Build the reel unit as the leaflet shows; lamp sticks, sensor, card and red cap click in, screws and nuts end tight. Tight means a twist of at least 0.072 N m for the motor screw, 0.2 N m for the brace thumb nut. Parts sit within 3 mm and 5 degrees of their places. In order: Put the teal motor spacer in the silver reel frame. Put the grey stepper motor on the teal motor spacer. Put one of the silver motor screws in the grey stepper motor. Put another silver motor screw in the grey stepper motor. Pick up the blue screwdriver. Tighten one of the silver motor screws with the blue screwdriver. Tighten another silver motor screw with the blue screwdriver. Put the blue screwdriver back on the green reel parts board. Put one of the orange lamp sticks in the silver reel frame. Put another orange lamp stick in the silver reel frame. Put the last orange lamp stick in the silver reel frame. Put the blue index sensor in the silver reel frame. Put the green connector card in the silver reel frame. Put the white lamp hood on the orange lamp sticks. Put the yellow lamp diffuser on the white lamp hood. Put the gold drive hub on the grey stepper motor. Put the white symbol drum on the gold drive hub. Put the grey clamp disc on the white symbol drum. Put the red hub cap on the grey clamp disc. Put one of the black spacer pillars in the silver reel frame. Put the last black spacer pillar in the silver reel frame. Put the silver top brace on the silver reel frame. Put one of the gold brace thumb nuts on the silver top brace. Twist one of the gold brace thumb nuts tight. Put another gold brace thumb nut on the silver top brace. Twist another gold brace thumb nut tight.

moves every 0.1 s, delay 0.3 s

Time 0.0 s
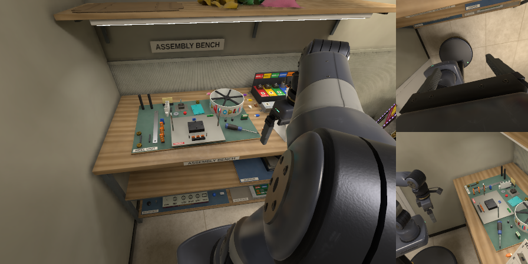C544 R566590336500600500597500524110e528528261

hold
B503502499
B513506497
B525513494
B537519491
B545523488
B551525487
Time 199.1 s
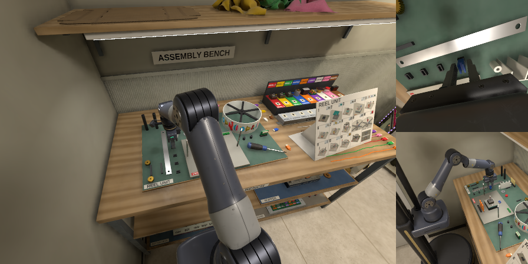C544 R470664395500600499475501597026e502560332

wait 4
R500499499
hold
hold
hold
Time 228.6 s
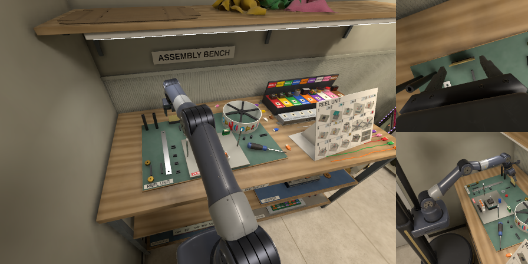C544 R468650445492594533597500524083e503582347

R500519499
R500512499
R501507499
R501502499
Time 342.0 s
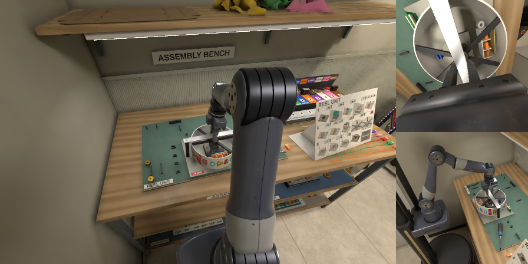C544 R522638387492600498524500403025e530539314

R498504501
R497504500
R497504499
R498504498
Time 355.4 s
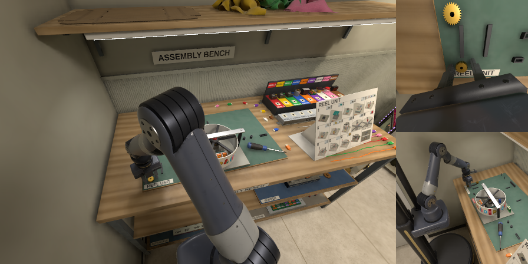C544 R450668347500600500587499549039e492547308

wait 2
R501488500
R501475500
R502461500
R505451501500498500500
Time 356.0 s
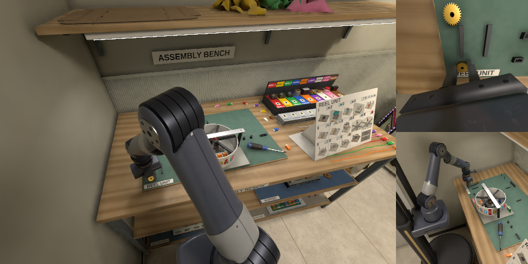C544 R450668347501600500587499549025e492547308

R516448506500492500500
R529454512500485500500
R542469519500479500500
R551482523500475500500
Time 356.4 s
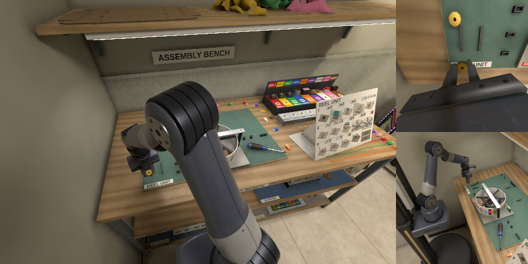C544 R450656347500600500587499549025e498541302

R555487525500472499500
R555488524500471499500
R556489525500471499500
R556489525500471499500
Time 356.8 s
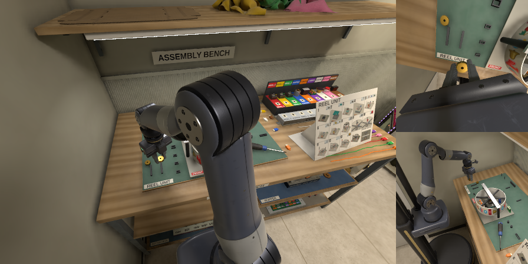C544 R467639355500600500568500573025e511535298

R555489525500471499500
R555489525501471500500
R557489526501470500500
R556489525500471499500
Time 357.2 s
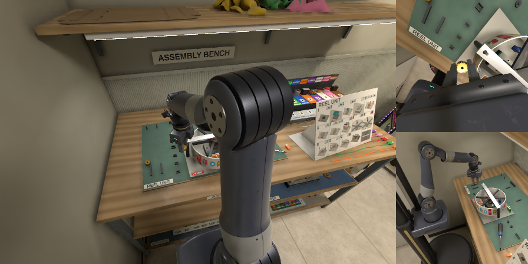C544 R488634364500600500536500593025e520533298

R556489525500471499500
R555489525501471499500
R556488526501470499500
R555489525500471499500
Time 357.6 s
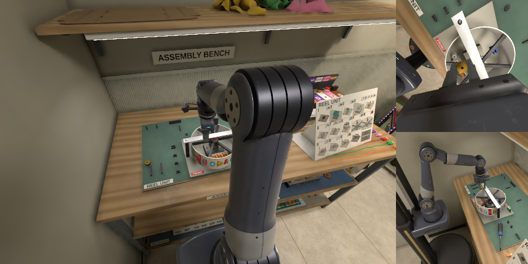C544 R515629376500600500488500599025e527533301

R552490524500472499500
R550491523500474500500
R541500518500479500500
R529511513501484499500
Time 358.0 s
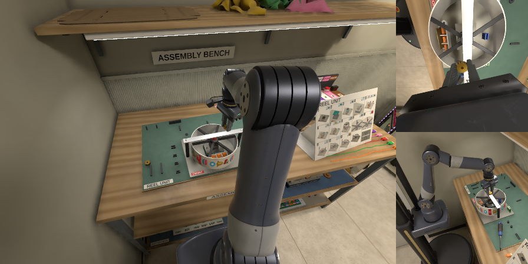C544 R538624387500600500448500585025e534536307

R515518507501491499500
R504519501
R500513499
R500505499500500500500
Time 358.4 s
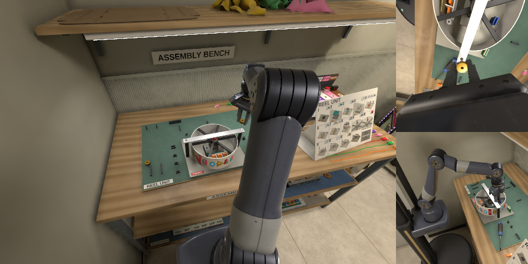C544 R556624395500600500423500564025e541540315

R500500499
hold
hold
hold
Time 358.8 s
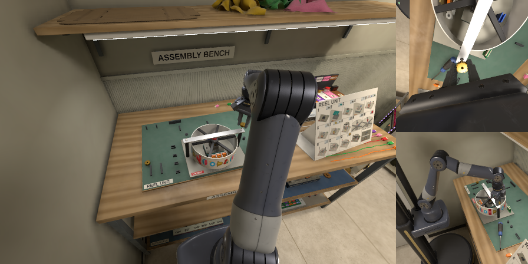C544 R557630395501600500422500562025e542542317

R499499499
hold
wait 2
R500503498
R500506498
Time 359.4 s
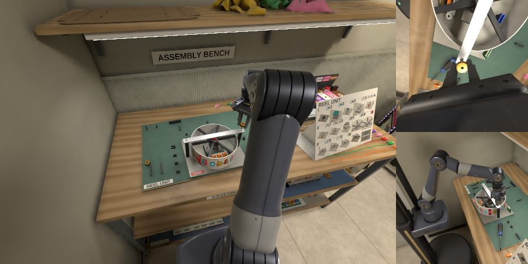C544 R557630395501600500422500562025e542542317

R500507498
R500505499
R500503499
hold
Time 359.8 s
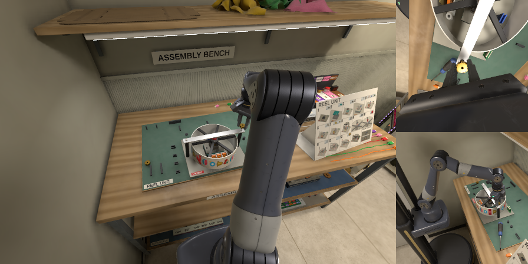C544 R557631395501600500422500562025e542542317

hold
hold
R500501500
R500502499
R500503499
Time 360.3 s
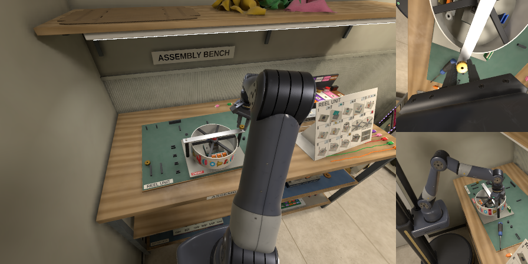C544 R557633395500600500422500562025e542542318

R500503499
hold
hold
R500501499
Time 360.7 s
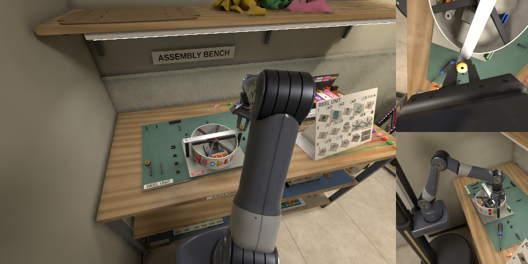C544 R557634395500600500422500562025e542542318

R500502499
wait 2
R500501499500524500504
R501501500500549500500
R501500500500559500500
R501500499500560500500
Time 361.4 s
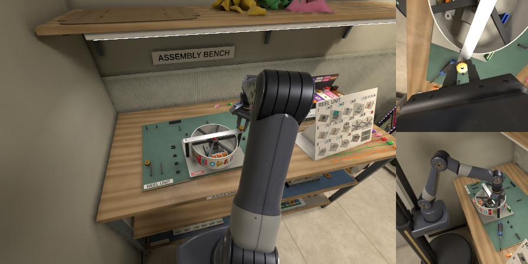C544 R557634395501600500424500566025e542542319

R501500499500560500500
R501500499500561500500
R501500498501561500500
R501500498501558500500
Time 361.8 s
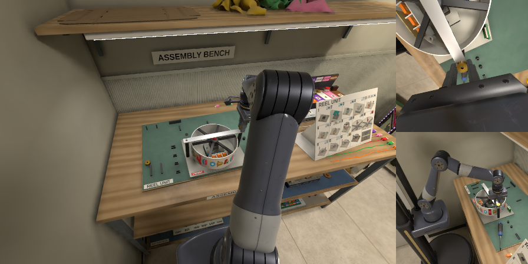C544 R557634395501600500501500600025e542542319

R501499498500544501500
R501499497500529501500
R501499497500522500500
R500499497499520500500
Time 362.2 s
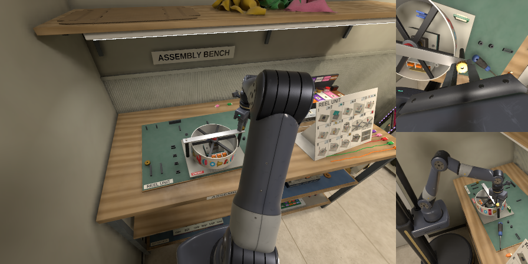C544 R557634395501600500575499566025e542542319

R500499497499521500500
R500499497499523500500
R500500497500537500500
R500500497500552500500
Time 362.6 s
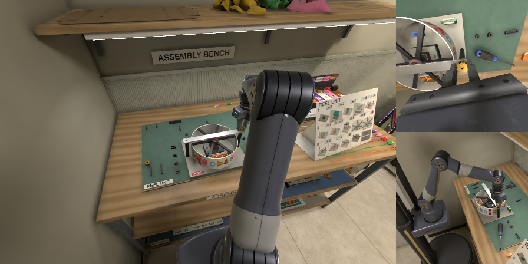C544 R557634395500600501593499538025e542542318

R500500497499559501500
R499500497499561501500
R499500497500560501500
R499500497500560501500
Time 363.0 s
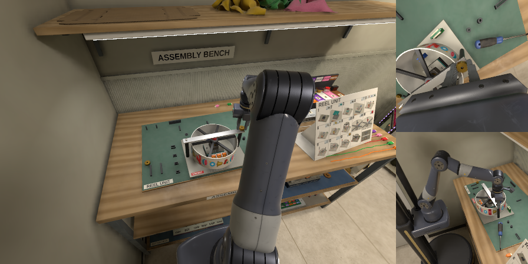C544 R557635395501600501598499478025e542542318

R498500497500561501500
R498500498500561501500
R498500498500561501500
R498500498500560501500
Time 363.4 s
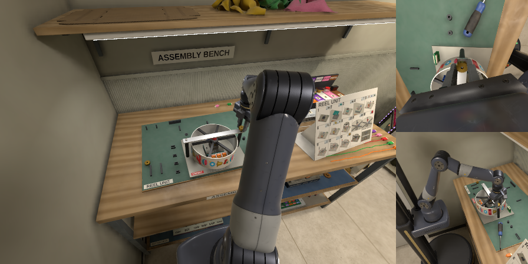C544 R557635395501600500545500411025e542543319

R498500499501560501500
R498500499501560501500
R498500499501560501500
R498500500500552501510
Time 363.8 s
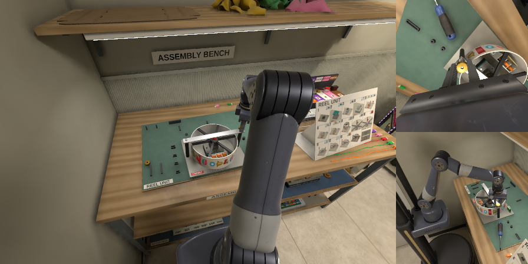C544 R557635395501600500458500409025e542543319

R499500500500511500508
R499500500500466500500
R500499499500445500500
R500499499500441500500
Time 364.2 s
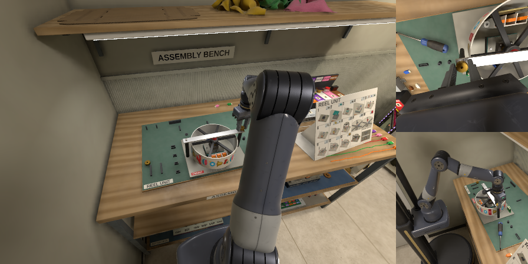C544 R557635395500600500408500461029e542543319

R500499499500440500500
R500499499500440500500
R500499499500440500500
R500499499500440500500
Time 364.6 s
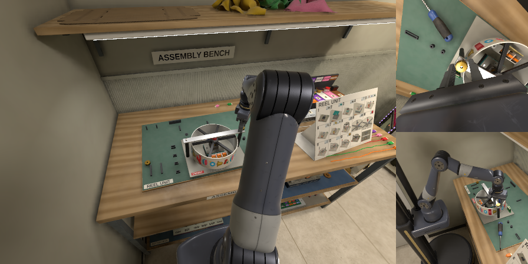C544 R557635395500600500452500413033e542543319

R500499499500441500500
R501499499500441500500
R501499499500441500500
R500499499500441500500
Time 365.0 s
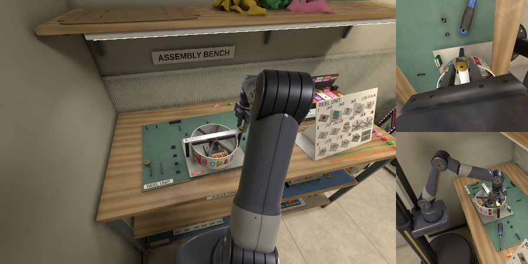C544 R557635395501600500548500412033e542542319

R500499499500440500500
R500500500500441500500
R500500500500440500500
R500499499500440499500
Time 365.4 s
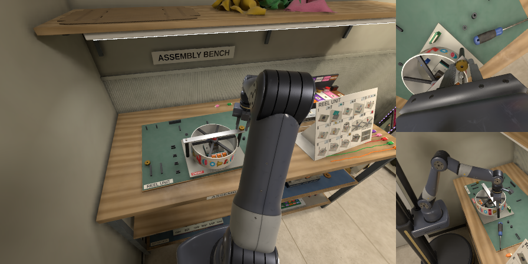C544 R557634395500600500596500472033e542542318

R500499499500440499500
R500499499500440500500
R500500499500440500500
R500500499500441500500
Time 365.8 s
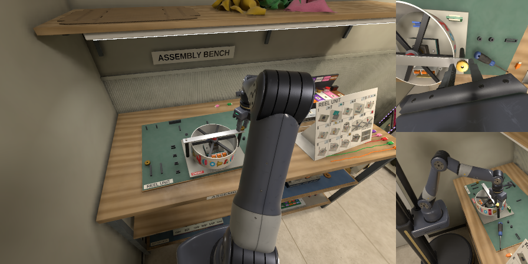C544 R557634395500600500576499565033e542542319

R500499499500440500500
R501499500500440500500
R501499499500440499500
R500500499500444499500
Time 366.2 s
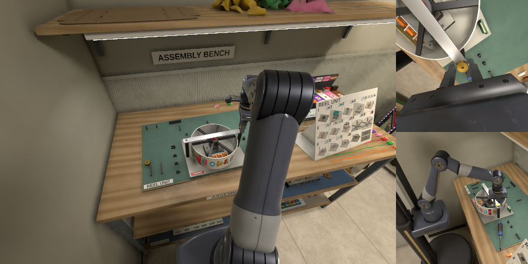C544 R557634395500600500497500600033e542542319

R499500499500464500500
hold
hold
hold
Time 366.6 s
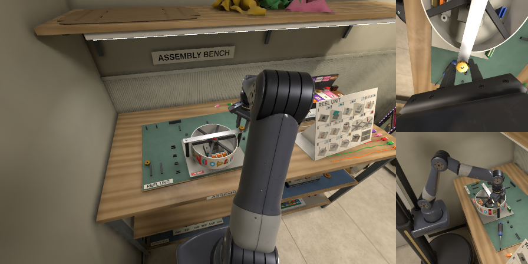C544 R557634395501600500429500571033e542542319

R501499499500525500488
R501499499501549500500
R500499500501559500500
R500499499500560500500
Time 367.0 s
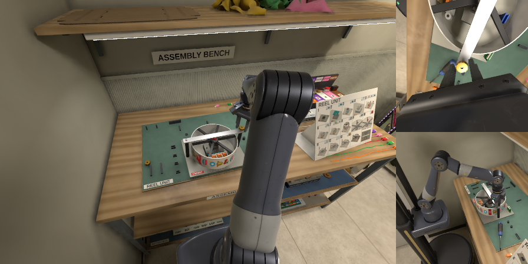C544 R557635395500600500424500565033e542543319

R500499499500561501500
R501499499500560501493
R501499499500560500504
R501499498500557500500
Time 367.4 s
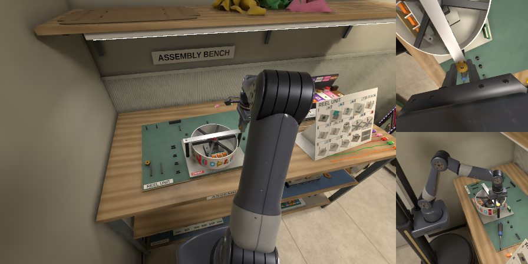C544 R557634395501600500500500600026e542542319

R500499498500543500500
R500499498500528500500
R500499498500521500500
R500499498500520500500
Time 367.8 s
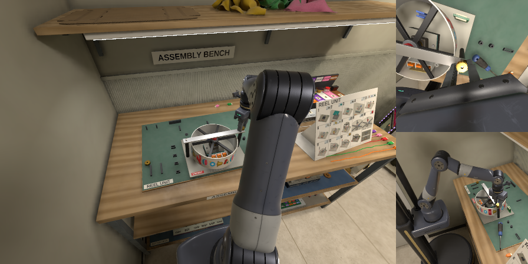C544 R557634395500600500576500565026e542542319

R500499498500520500500
R500499498500522500500
R500499498500536500500
R500499498500551500500
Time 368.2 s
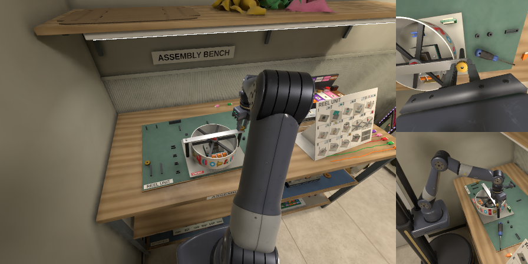C544 R557635395500600500591500541026e542542319

R500499498500558500500
R500499498500558501500
R499499498500559501500
R499499498500560501500
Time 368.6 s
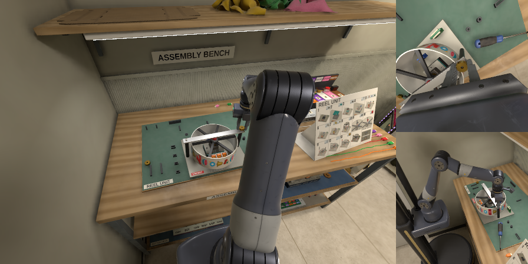C544 R557635395501600500597499477026e542543319

R499499498500560501500
R499499498500559500500
R499499498500560500500
R499499499500561501500
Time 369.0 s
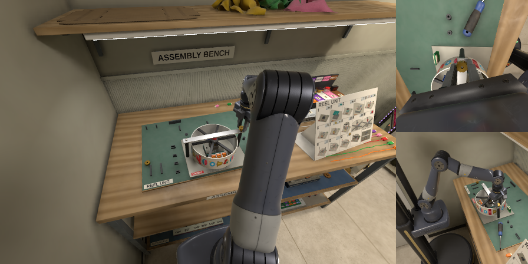C544 R557635395500600500544500410026e542543319

R499499499500559501500
R499499499501556500500
R499499499501543500500
R499499499500529500500
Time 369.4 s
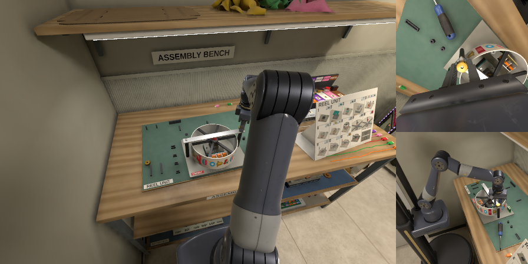C544 R557635395500600500457500410026e542543319

R499499499500522500500
R499499499500520500500
R499499499500519500500
R499499500500514500510
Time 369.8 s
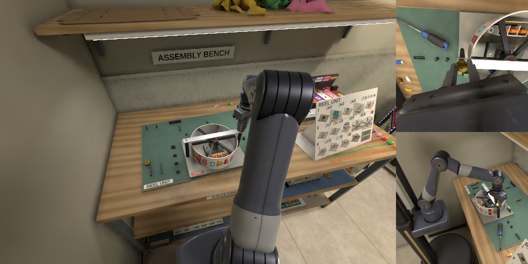C544 R557635395500600500415500448026e542543319

R499499500500486500507
R499499499500457500500
R500500499500443500500
R501500499500440500500
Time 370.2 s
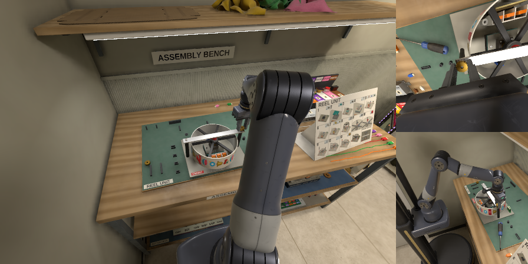C544 R557635395500600500405500469027e542543319

R501499499500441500500
R501499499500440500500
R500499499500439500500
R500499499500441500500
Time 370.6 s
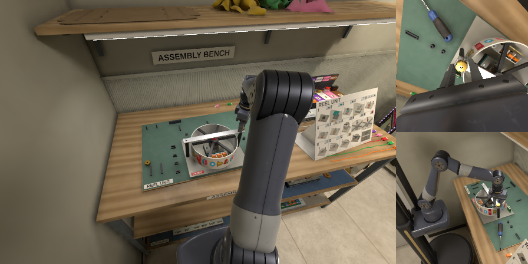C544 R557635395500600500451500413033e542543319

R500499499500440500500
R500499499500441500500
R500499500500439500500
R500500500500441500500
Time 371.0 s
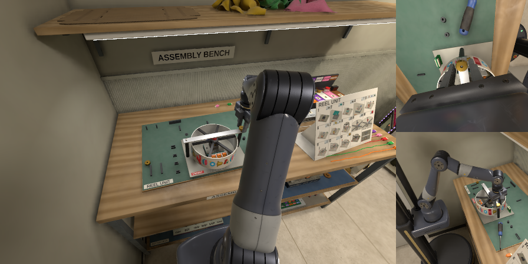C544 R557634395500600500547500412033e542542319

R500500499500440500500
R500499499500440499500
R500499499500440499500
R500500499500440500500
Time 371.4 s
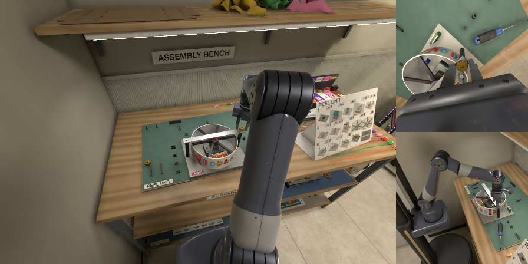C544 R557634395500600500596500471033e542542319

R501500499500441500500
R501499499500441500500
R500499499500440500500
R500499499500440499500
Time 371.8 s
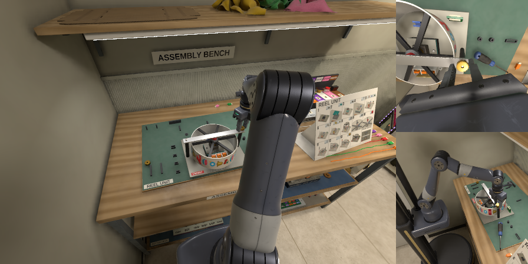C544 R557634395500600500576500565033e542542319

R500500499500441499500
R500499500500440500500
R500499500500441500500
R500499499500444500500
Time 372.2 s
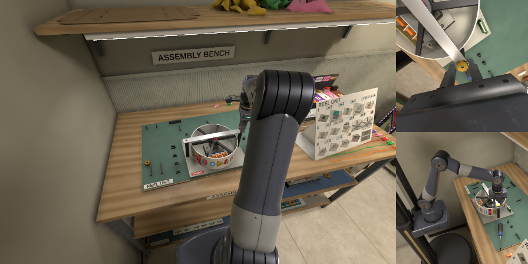C544 R557634395501600500497500600033e542542319

R500500499500465500500
R500500499500487500500
R500499499500498500500
R500499499
